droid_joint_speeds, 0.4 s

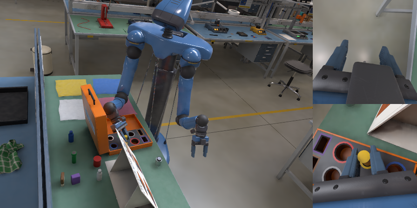R joints -12 31 87 41 -95 125, 617 51 885, 14 70 -71, 98 -19 1, 25. L joints 35 18 118 0 -108 0, 489 504 887, 38 26 -89, 57 -82 0, 71. Torso joints 553. Base. Camera 1694 487 1978, -80 -22 -56, -38 91 18

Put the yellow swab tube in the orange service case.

[0.00, -0.03, -0.08, 0.00, 0.08, -0.07, 0.77, 0.00, 0.00, -0.01, 0.00, 0.00, 0.00, 0.24, 0.000, 0.000, 0.000, 0.000]
